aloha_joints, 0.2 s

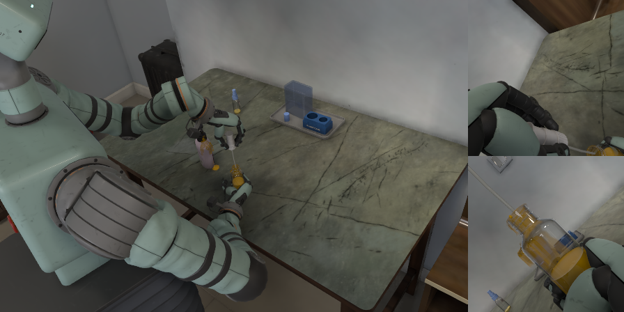R joints 34 18 -82 72 74 55 32, 426 79 89, 27 96 7, 96 -28 3, 0, tips -6 14 97, 17 29 65, 5 24 60. L joints 42 19 -42 123 66 -136 96, 410 28 237, 3 6 -100, -96 29 -1, 14, tips 14 -26 104, 18 -52 104, 4 -53 105. Torso joints 304. Base. Camera -11 -693 887, 39 66 -64, 79 -60 -14
[0.741, 0.329, -0.740, 2.146, 1.157, -2.368, 1.675, 0.17, 0.014, -0.026, 0.104, 0.018, -0.052, 0.104, 0.004, -0.053, 0.105, 0.598, 0.309, -1.433, 1.259, 1.297, 0.967, 0.551, 0.00, -0.006, 0.014, 0.097, 0.017, 0.029, 0.065, 0.005, 0.024, 0.060, 0.304, 0.000, 0.000, 0.000]

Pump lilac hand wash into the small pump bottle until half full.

[0.694, 0.250, -0.766, 2.090, 1.082, -2.504, 1.874, 0.01, 0.015, -0.036, 0.101, 0.017, -0.046, 0.102, 0.004, -0.048, 0.103, 0.598, 0.310, -1.432, 1.260, 1.298, 0.966, 0.550, 0.02, -0.006, 0.014, 0.098, 0.017, 0.031, 0.059, 0.005, 0.027, 0.054, 0.304, 0.000, 0.000, 0.000]
